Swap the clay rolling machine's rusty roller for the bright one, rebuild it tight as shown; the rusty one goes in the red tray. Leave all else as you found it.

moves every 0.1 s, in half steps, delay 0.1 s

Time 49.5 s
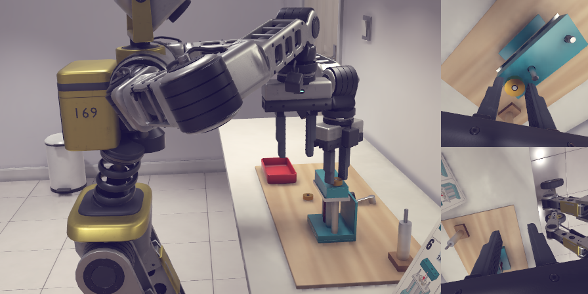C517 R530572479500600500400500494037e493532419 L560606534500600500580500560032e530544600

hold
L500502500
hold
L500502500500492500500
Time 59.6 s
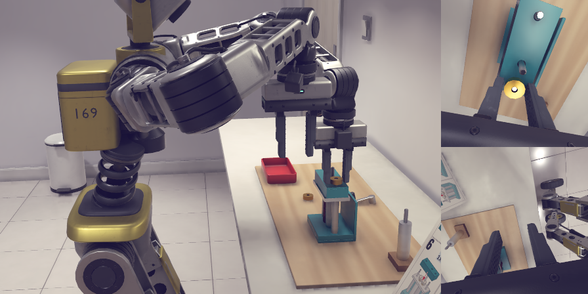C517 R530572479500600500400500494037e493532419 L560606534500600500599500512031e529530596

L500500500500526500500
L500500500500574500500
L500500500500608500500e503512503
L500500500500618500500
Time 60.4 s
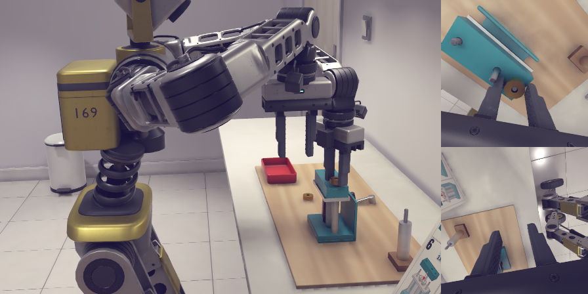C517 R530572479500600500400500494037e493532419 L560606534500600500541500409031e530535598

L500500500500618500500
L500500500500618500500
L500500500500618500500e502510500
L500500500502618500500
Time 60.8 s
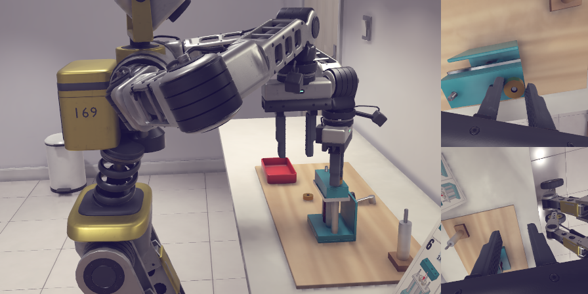C517 R530572479500600500400500494037e493532419 L560606534500600500445500417031e530538599

L500500500502620500500
L500500500500620500500e499504504
L500500502500618502500
L500500500500618502500
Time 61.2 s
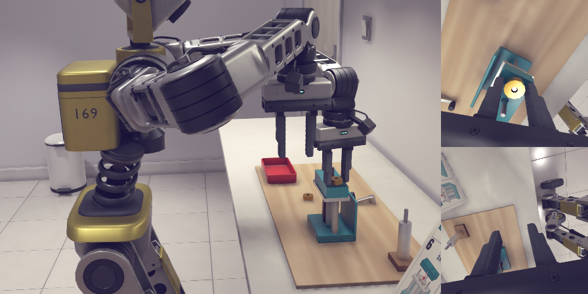C517 R530573479500600500400500494037e493532419 L560606534500600500402500480031e530539599

L500500500500618500500e502508499
L500500500500618500500
L500500500500620500500e500502500
L500502500500620500500
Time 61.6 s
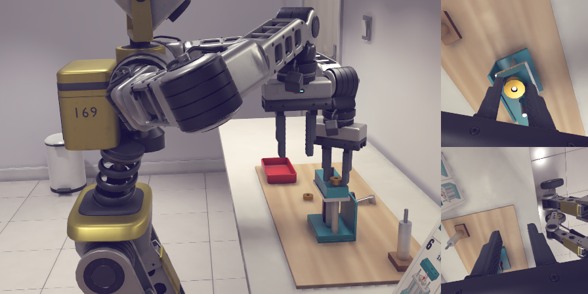C517 R530572479500600500400500494037e493532419 L560606534500600500431499573031e530541599

L500500500500618500500
L500500500500618500500e499502504
L500500500500602500500
L500500498500572500500
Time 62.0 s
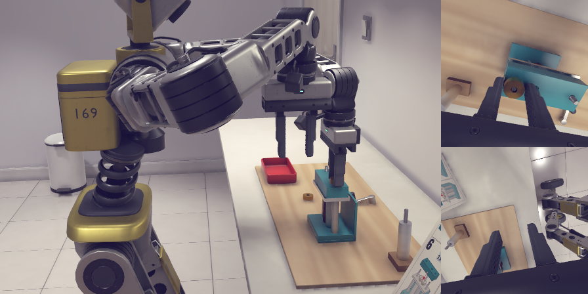C517 R530572479500600500400500494037e493532419 L560606534500600501509499600031e530542599

L500500500500540502500
L500500500
L500500500500502500469
hold
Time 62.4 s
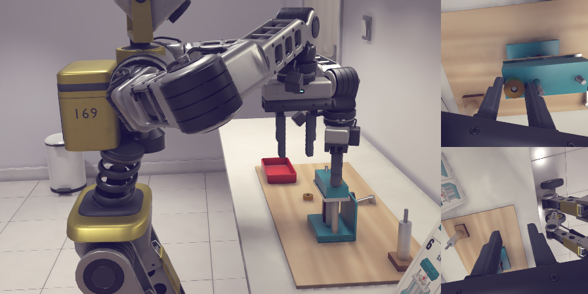C517 R530572479500600500400500494037e493532419 L560606534499600500527500596031e530543599

hold
hold
L500500500500474500500
L500500500500430500500e500496498
L500500500500398500500
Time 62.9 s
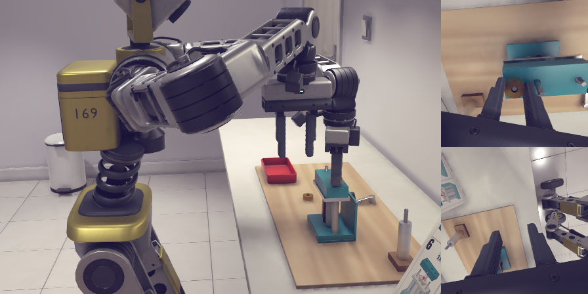C517 R530572479500600500400500494037e493532419 L560606534500600500519500598026e530543599

L500500500500390498500e500494500
L500500500500388498500
L500500500500388500500e498488500
L500500500500388500500
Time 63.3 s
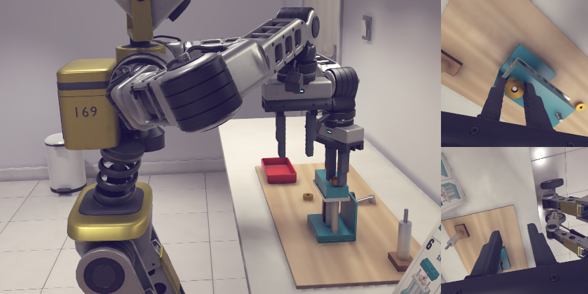C517 R530572479500600500400500494037e493532419 L560606534500600500435500576026e530541599

L500500500500388500500
L500500500500388500500e500494500
L500500500500386500500
L500500500500386498500e498488500
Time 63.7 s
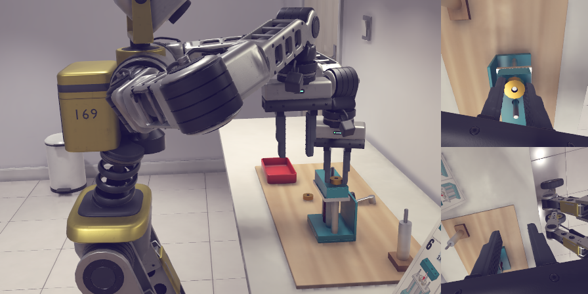C517 R530572479500600500400500494037e493532419 L560606534500600500401500512026e530540599

L500500500500388498500
L500500500500388500500
L500500500500388500500e499486498
L500500500502388500500
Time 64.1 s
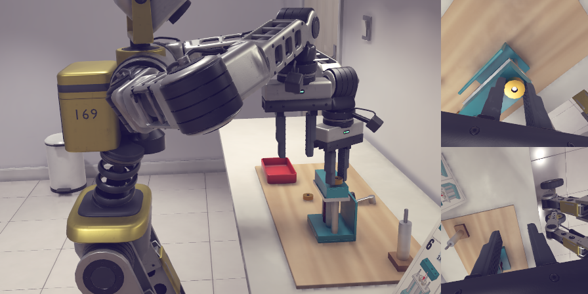C517 R530572479500600500400500494037e493532419 L560606534500600500426500433026e530539599

L500500500502388500500
L500500500500386500500
L500500500500386500500e499486496
L500500500500388500500
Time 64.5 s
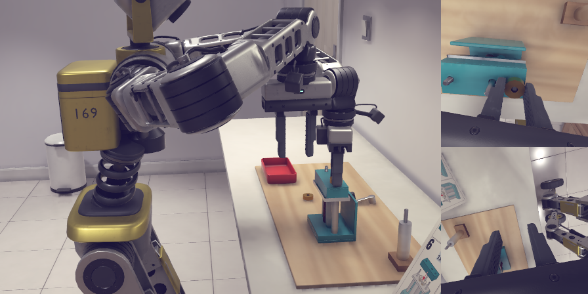C517 R530572479500600500400500494037e493532419 L560606534500600500502500400026e530537598

L500500500500388498500
L500500500502388500500e498488491
L500500500500388500500
L500500500500388500500
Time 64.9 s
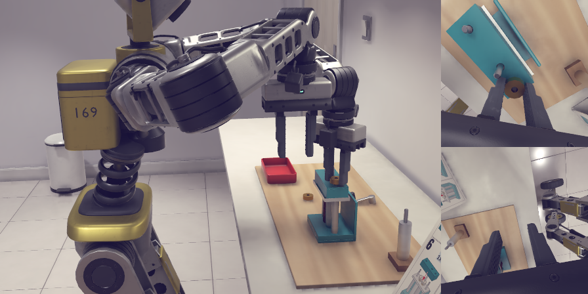C517 R530572479500600500400500494037e493532419 L560606534500600500576500435026e529534597

L500500500500388500500e496480491
L500500500500412500500
L500500500502458500500
hold
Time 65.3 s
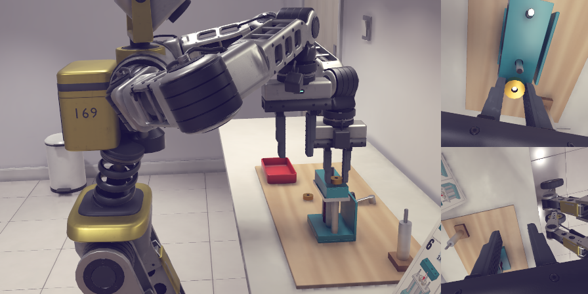C517 R530572479500600500400500494037e493532419 L560606534500600500599500511026e529530596

L500500500500498500500
hold
hold
L500500500500502500510
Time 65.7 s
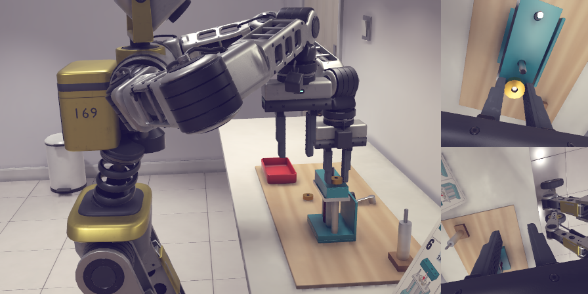C517 R530572479500600500400500494037e493532419 L560606534500600500599500512026e529530596

L500500500500500500505
L500500500500500500500
hold
L500500500500528500500
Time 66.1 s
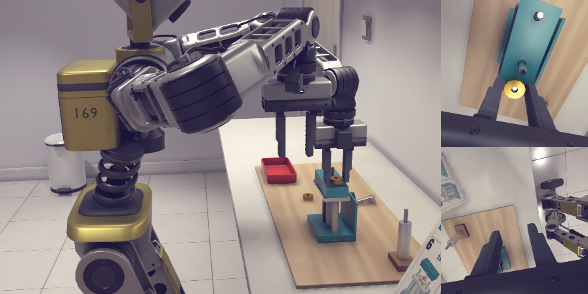C517 R530572479500600500400500494037e493532419 L560606534500600500599500512031e529530596

L500500500500574500500
L500500500500606500500
L500500500500618500500e502514509
L500500500500620500500
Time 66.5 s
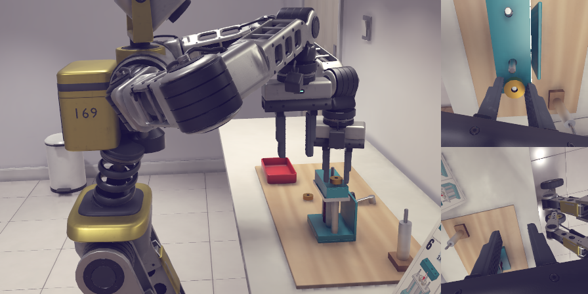C517 R530572479500600500400500494037e493532419 L560606534500600500589500455031e529533597

L500500500500618502500e501510504
L500502500500618502500
L500500500500618500500
L500500500500618500500e501510502
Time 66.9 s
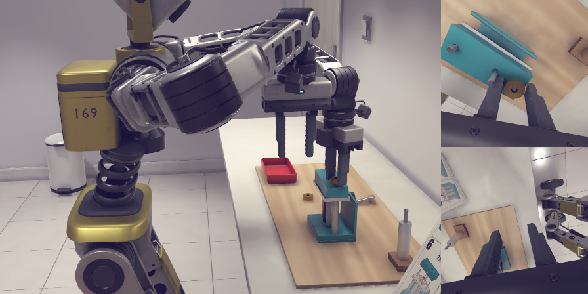C517 R530572479500600500400500494037e493532419 L560606534500600500520500402031e530536598

L500500500500618500500
L500500500500620500500e502508500
L500500502500620500500
L500500500500618500500
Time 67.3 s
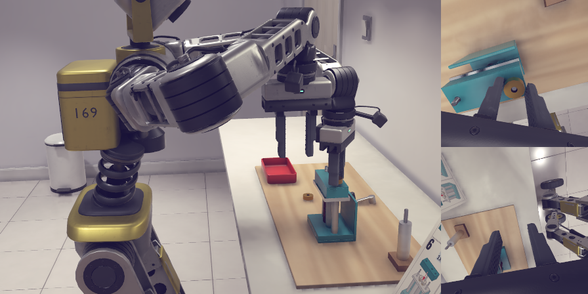C517 R530572479500600500400500494037e493532419 L560606534500600500436500424031e530538599

L500502500500618500500e500504502
L500500500500618500500
L500498500500620500500
L500500500500620500500e502510500
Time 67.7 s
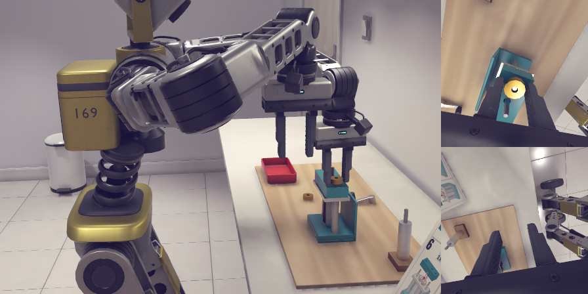C517 R530572479500600500400500494037e493532419 L560606534500600500400500491031e530539599

L500502500500618500500
L500500500500618500500e500502500
L500500500500618500500
L500500500500618500500
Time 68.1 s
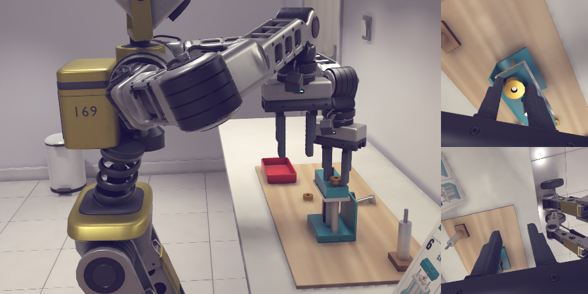C517 R530573479500600500400500494037e493532419 L560606534500600500440500580031e530542599

L500500500500620500500e500502500
L500500500500620500500
L500500498500618500500
L500500500500598500500
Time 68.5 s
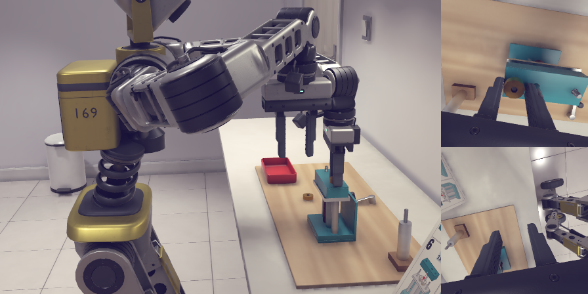C517 R530572479500600500400500494037e493532419 L560606534500600500514500599031e530542600

L500500500500562500500e500498498
L500500500500530500469
hold
hold
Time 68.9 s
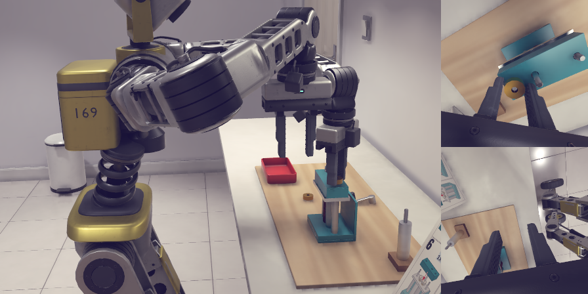C517 R530572479500600500400500494037e493532419 L560606534500600500561500579029e530543599

L500500500500500500500
L500500500500474500500
L500500500500426500500
L500500500500392500500e500496498
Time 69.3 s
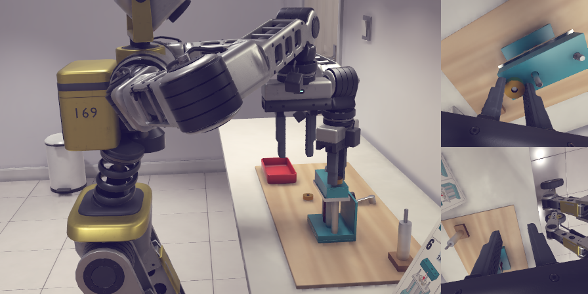C517 R530572479500600500400500494037e493532419 L560606534500600500549500587026e530543600

L500500500500382500500
L500500500500380500500e501494496
L500500500500382500500
L500500500500382500500e498488500
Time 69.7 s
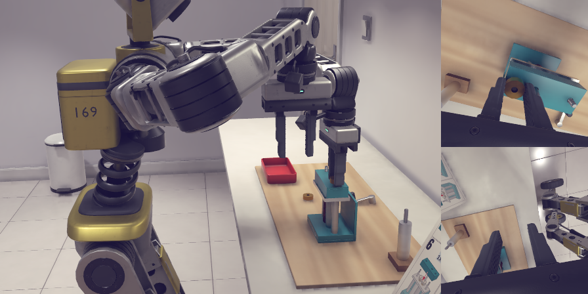C517 R530572479500600500400500494037e493532419 L560606534500600500463500593026e530542599

L500500500500380500500
L500500500502380500500
L500500500502382500500
L500500500500382498500e500492498
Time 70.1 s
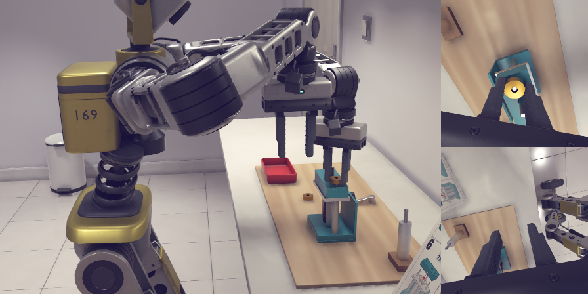C517 R530572479500600500400500494037e493532419 L560606534500600500408500540026e530541599

L500500500500380500500
L500500500500380500500e499486498
L500500500500382500500
L500500500500382500500
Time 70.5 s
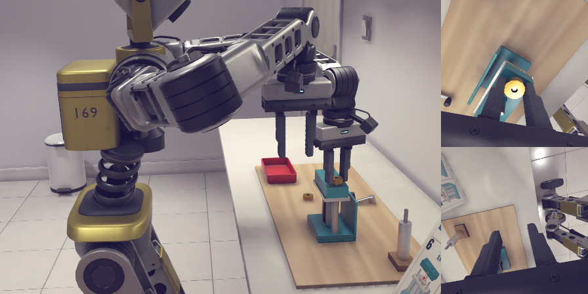C517 R530572479500600500400500494037e493532419 L560606534500600500418500443026e530538599

L500500500500382500500e499486494
L500500500500380500500
L500500500500380500500
L500500500500382500500
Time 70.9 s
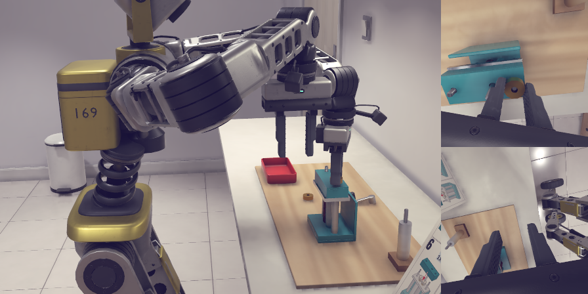C517 R530572479500600500400500494037e493532419 L560606534500600500493500400026e530536598

L500500500500382500500e499488494
L500500500500380500500
L500500500502380500500e498486491
L500500500502382500500
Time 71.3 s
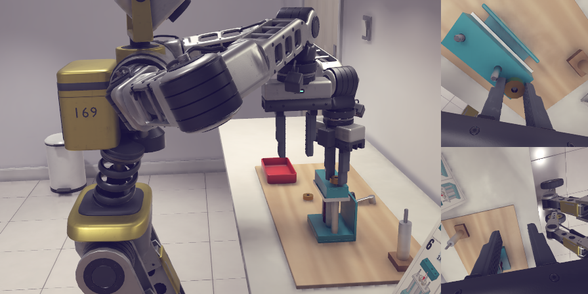C517 R530572479500600500400500494037e493532419 L560606534500600500566500425026e530534598

L500500500500382500500e496480493
L500500500500408500500
L500500500500456500500
L500500500500488500500
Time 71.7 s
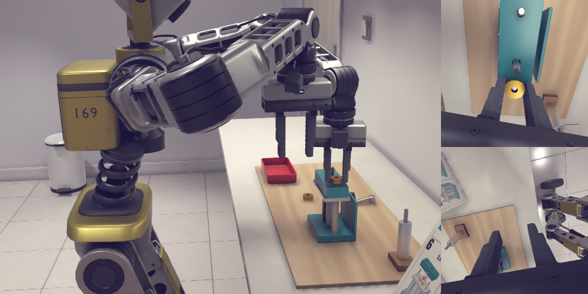C517 R530572479500600500400500494037e493532419 L560606534500600500600500500026e529531596

hold
hold
L500500500500500500510
L500500500500500500505
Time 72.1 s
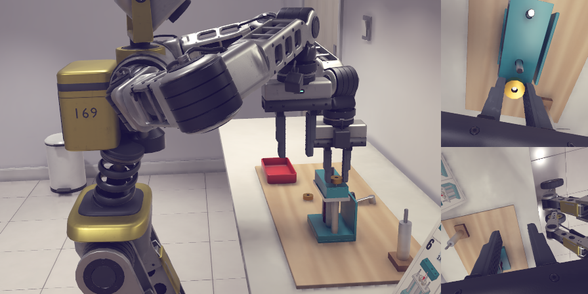C517 R530572479500600500400500494037e493532419 L560606534500600500600500502026e529531596

hold
hold
L500500500500528500500
L500500500500576500500
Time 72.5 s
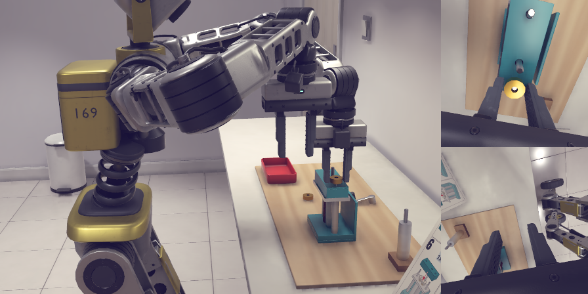C517 R530572479500600500400500494037e493532419 L560606534500600500600500502031e529531596

L500500500500608500500
L500500500500616500500e503514505
L500500500500618500500
L500500500500618500500e501508502
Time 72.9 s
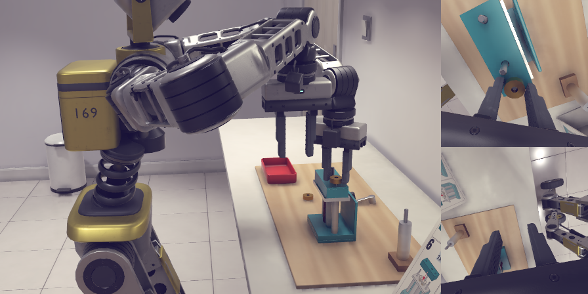C517 R530572479500600500400500494037e493532419 L560605534500600500577500437031e529534597

L500500500500618500500
L500500500500620500500
L500502500500620502500e501512502
L500500500500618500500
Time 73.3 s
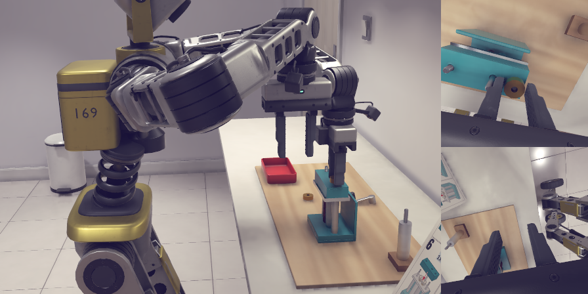C517 R530572479500600500400500494037e493532419 L560605534500600500498500400031e530537598

L500500500500618500500
L500500500500618500500e502510500
L502500500500618500500
L500500500500620500500e500504500
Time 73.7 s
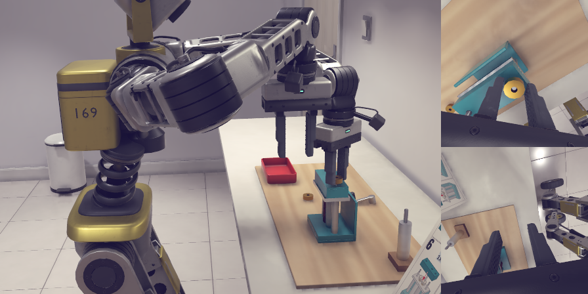C517 R530572479500600500400500494037e493532419 L560605534500600500415500448031e530539599

L500500500500620500500
L500500500500618500500
L500500500500618500500e500502502
L500500500500620500500
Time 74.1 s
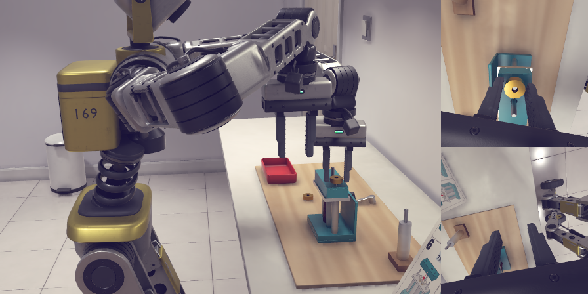C517 R530572479500600500400500494037e493532419 L560606534500600500406500535031e530541599

L499500498500620500500
L500502500500618500500e500504500
L500500500500604500500
L500498500500580500500
